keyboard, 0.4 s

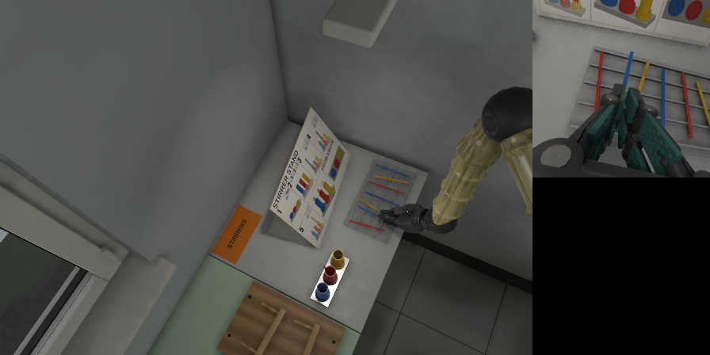R 232 1402 535, -55 76 35, 54 0 84, 5. Base. Camera 1467, -12 88 45, 99 13 0

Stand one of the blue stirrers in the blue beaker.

> a3 r9 s7 k4 e5 j1 x5
